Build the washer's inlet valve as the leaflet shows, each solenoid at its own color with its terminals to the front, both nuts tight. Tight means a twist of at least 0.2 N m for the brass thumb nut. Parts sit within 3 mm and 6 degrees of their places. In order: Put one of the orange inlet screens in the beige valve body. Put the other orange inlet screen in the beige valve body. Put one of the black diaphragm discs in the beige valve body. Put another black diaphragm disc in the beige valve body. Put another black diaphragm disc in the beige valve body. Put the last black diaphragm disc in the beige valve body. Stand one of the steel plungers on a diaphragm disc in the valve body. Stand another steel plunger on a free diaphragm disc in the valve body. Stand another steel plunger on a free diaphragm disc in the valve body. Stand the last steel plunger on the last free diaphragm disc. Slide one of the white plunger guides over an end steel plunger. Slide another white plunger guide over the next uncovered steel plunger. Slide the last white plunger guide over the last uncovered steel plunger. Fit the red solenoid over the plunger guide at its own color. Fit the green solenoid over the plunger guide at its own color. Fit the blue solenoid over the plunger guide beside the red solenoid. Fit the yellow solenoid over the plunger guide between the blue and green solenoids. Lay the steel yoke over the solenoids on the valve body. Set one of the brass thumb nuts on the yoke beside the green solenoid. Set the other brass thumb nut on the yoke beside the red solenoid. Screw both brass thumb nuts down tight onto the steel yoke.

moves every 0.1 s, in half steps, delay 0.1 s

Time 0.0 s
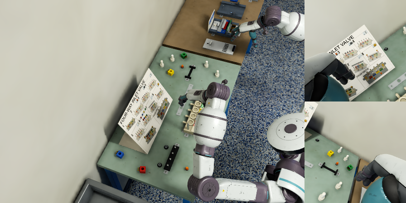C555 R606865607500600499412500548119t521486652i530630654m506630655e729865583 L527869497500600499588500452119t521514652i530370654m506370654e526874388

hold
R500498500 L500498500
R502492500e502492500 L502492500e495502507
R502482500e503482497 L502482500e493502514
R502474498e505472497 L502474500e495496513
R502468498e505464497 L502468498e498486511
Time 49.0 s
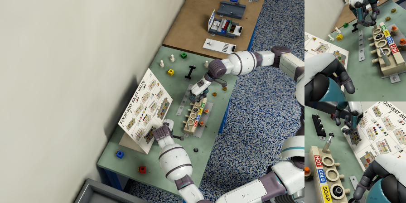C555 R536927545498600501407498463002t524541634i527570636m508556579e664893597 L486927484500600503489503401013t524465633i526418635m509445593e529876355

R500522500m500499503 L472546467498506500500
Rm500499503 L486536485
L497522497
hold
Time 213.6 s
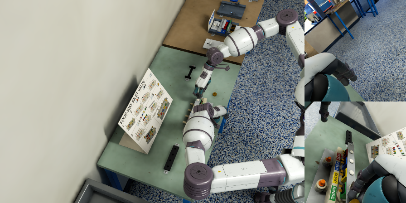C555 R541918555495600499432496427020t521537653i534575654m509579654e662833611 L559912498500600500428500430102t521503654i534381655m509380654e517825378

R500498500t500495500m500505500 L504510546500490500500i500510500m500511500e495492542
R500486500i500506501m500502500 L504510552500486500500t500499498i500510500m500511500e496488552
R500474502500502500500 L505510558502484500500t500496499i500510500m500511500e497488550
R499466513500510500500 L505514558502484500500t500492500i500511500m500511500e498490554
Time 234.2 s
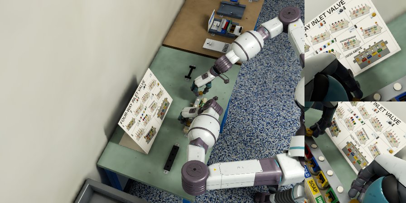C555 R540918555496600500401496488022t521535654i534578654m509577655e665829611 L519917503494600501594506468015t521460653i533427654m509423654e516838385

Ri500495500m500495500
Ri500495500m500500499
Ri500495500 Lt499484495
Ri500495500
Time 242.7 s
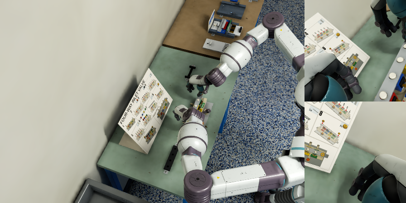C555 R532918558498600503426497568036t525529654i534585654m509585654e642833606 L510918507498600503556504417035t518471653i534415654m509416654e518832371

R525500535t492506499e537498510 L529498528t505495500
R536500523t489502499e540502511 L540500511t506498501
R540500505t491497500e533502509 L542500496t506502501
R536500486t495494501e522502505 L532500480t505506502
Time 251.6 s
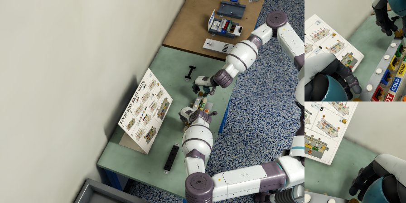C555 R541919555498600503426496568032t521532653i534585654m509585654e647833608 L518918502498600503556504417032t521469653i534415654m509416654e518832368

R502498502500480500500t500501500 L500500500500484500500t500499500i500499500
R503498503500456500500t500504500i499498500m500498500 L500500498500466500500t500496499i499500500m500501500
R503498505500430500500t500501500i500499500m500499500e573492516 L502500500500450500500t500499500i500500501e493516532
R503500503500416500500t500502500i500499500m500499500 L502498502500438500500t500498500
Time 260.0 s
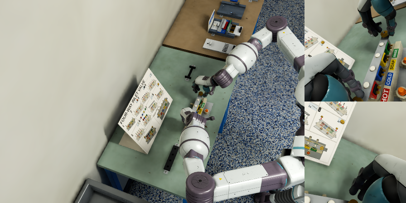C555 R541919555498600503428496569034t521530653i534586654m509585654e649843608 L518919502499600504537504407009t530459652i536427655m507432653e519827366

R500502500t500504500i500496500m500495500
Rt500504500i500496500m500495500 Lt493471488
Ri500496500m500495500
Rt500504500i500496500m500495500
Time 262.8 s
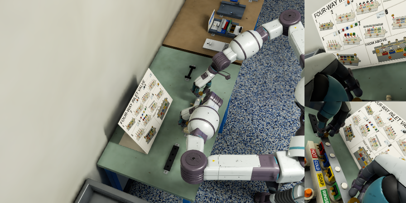C555 R541919556496600499407496464022t521538654i534582654m509578654e667835611 L518918502497600500599503516020t521464654i534424655m509423654e515840399

R500500500500504498500t501508498i500497499m499497499 L500500500500504500500i500506499m500505500
R500502500500504500500t502521494i499491498m499492496 L500500500500504500500i500501500m500505500
R500502500500504500500t502522493i499491498 L500500500500504500500t501490498i499504498m500503498
Rt501518495i499495499 L500500500500504500500t502477493i498510496m499508495
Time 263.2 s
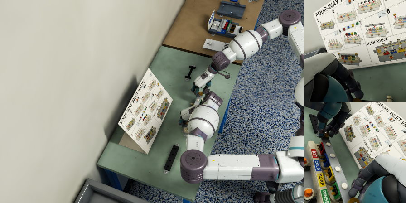C555 R541919556497600499406497466017t522540653i533577654m509576654e667835611 L518918502497600500599503514017t521465653i534427655m509427655e515840398

R500500498500504500500t502520493i499494498m500492496 Lt503473491i497513495m499510494
Rt502523492i499492497m499490495 L500500500500502500500t503475492
R498500498500504500500t503527490i499490497m499488495 L500498500500504500500
R498500498500510500500t503530488i498488496m499486494 L498498498500510500500e500488492
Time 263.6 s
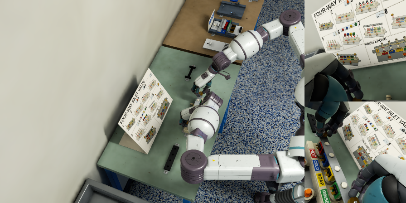C555 R541919556497600499405497468015t522541653i534577653m508575653e667836611 L518918502497600500599503512013t521462653i533428654m508427654e515840398

R499498496500520500500t503533487i498487496m500487494 L498498498500520500500e500484482
R499498496500536500500 L500498498500536500500
R497498497500550502500t504532487 L500498500500550500500t502472490i498515495m500512495
R497498497500558502500e485510499 L498498498500558500500t501469489i497517494m500513494e504482437
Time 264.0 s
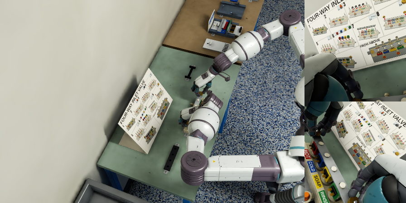C555 R541920556497600499401497486013t520542652i534577653m509574653e668837611 L518918502497600500600503493013t524461653i533428655m508428653e515837391

R498498498500562502500 L498498500502562500500t500466487i497519493m500513494
R496498499500562502500 L498498502502562500500t497467487i496520492e507484433
R496498501502562502500t511531487i497489496m499484493 L500498502502562500500t494467486
R497498503502562500500 L500498502502562500500e511484440
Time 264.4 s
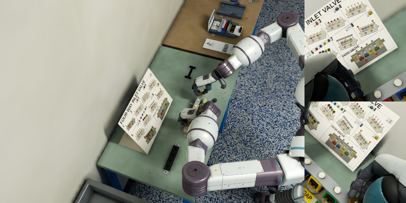C555 R541920555497600500404497528012t514543652i534574653m509577654e662840611 L518918501497600501588503453012t529461653i535427655m508431653e516834378

R497498503502564500500 L500498502502564500500
R499496504500556502500t517531487e444504488 L503498503502556500500t490468487i496522491m500510495
R498496498500544502500 L503498503502544500500
R495496497502528500500t516530488i497486495m499491496 L505496505500528500500t486468487m500507496
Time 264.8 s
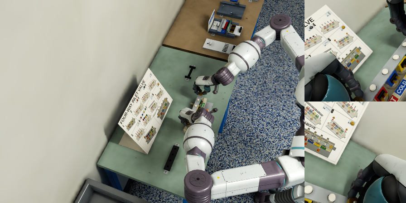C555 R542920556497600501423497563009t514545651i534577653m509570652e652841609 L518919501498600502563503423010t533460653i535426655m508433653e518831369

L505496505500514500500t484468487e502488498
Rt518529488m499492496 Lt482469486
R498496498
Rt519530488i496485494 L503498505502502500500t481470486
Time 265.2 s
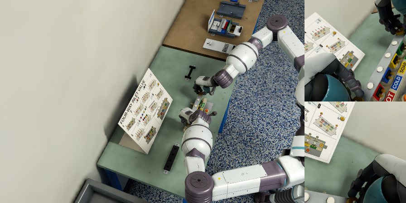C555 R542920556498600502428497569008t513545651i534577653m508570652e650841608 L518919501498600502556503418008t534458652i536426655m507433653e518830368

R496496499500510500500
R496496499500522502500t520529488i496484494 Lt479470487
R496496499500538502500
R495496497500552500500t522530488e436504482 L503496505
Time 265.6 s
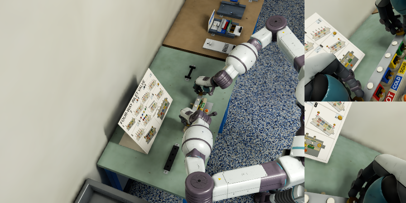C555 R542920556498600503435496576008t514545651i533578653m508569651e646843607 L518919501498600503557504418009t533458652i536426655m507433653e518830368

R490494494500554500500t510528488i499487496
R488494494500544500500
R489494496500528502500t511529488i498483495m500495499
R491494498
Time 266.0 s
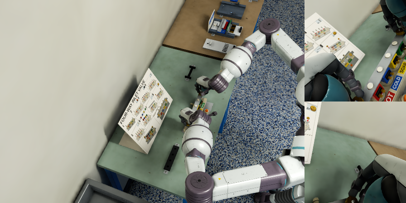C555 R542920556499600503463497593002t511549650i534578654m508565649e637844604 L518918501498600503557503418009t533459652i536426655m507432653e518830368

Rm500494498
Rt514529488i497482494m500493497
Rt513529489 Lt483471487i495519492
Rt513524492i498485495m500496499 Lt494487496i497509497m501503498
R491494498t511506499i499495498m500506502 L503496505t499500500i499500500m500500501
Rt509488502i500504500m501517504 L503494505t499501500i500499500m500499500
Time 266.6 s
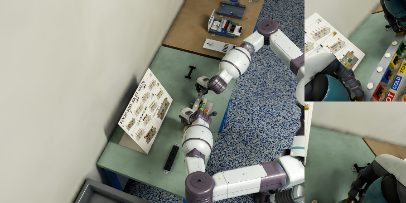C555 R542920556499600504465496594002t511549651i534577654m508565650e636844604 L518918501498600503557504418009t534459652i536426655m507432653e518830368

R491494498t508483503i500507501
Rt510483503i500508501m500514503 Lt499500500i501499500m500500499
Rt509488501i500505500m500506501 Lt500501500i500498500
R498498498t503497500i500501500 Lt498505500i500494500m500495500
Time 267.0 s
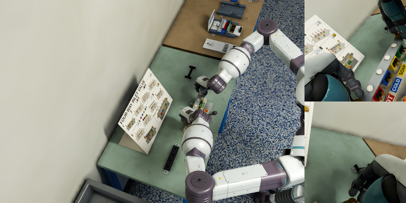C555 R541919556499600503465496594032t520532653i534584655m509583654e636844604 L518918502498600503556504417013t533461653i536425655m507429653e518830368

Rt500501500 Lt493510500i499491499m501487500
R500488500t498503500 L500492500t490510500i498492499m501484500
R500474500e500482502 L500476500t492505501m502490501
R504456501500494500500 L501454496500494500500t495499500m501498501
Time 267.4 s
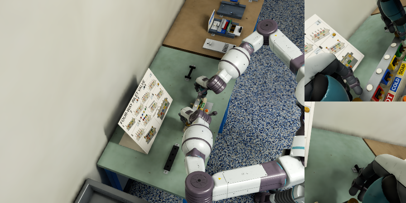C555 R541918556498600503466496594033t522531653i534584655m509584654e636843604 L518917502498600503556504417034t525470653i535416654m508415653e518829368

R511444502500484498500 L506440490500482500500e503464497
R524436505500474500500 L514434482500472500500t499498500e505462495
R539440509500466500500 L522438470500466500500i500501500e508466488
R550446513500462500500 L526446459498464500500
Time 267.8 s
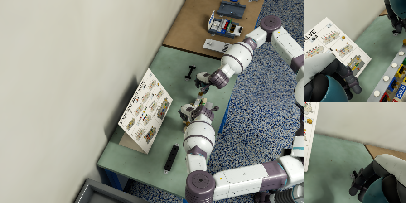C555 R544906556498600503453496588032t521532653i534584655m509584654e646836607 L520905499498600503567504426033t522469653i534415654m509416654e520822366

R557454514500462498500 L530454454498462500500
R558466511500464498500 L532466452498464500500
R552470513500468500500 L529472454498468500500t499500500
R545478510498476500500 L524478460498476498500e505482495
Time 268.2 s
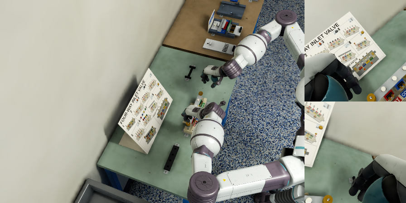C555 R555897559498600503431496573032t521532653i534584655m509584654e667834611 L526896490497600503584504445032t522469653i534416654m509416654e521819363

R537486510498486500500e564496504 L521484466498484498500e506482490
R524492507 L514492478
R509492502500498500500 L504492491
hold
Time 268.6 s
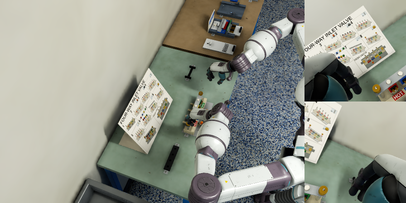C555 R562894560497600502425496566032t521532653i534584655m509584654e676833612 L530893484497600502589504454032t521469653i534416654m509416654e522817361

hold
hold
hold
hold
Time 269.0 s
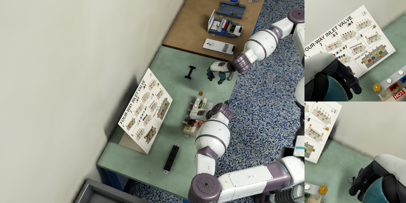C555 R562895560498600502425497566032t521532653i534584655m509584654e676833612 L529893484497600501589503454032t521469653i534416654m509416654e522817361

L502498502
L502498502
hold
hold
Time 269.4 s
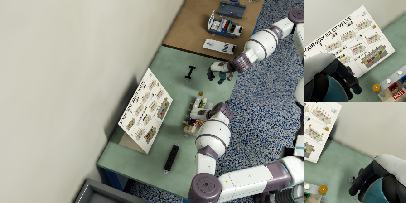C555 R562894560498600502425497566032t521532653i534584655m509584654e676833612 L530893484497600501589503454032t521469653i534416654m509416654e522816361

hold
hold
hold
hold
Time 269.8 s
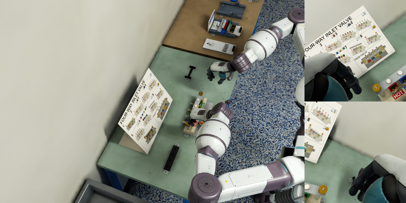C555 R562894560498600502425497566032t521532653i534584655m509584654e676833612 L530893484497600501589503454032t521469653i534416654m509416654e522816361

hold
hold
hold
hold
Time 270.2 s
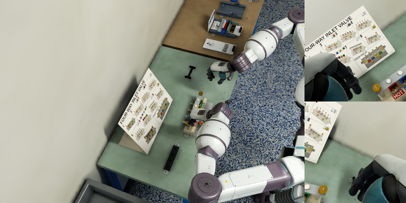C555 R562894560498600502425497566032t521532653i534584655m509584654e676833612 L530893484497600501589503454032t521469653i534416654m509416654e522816361

done
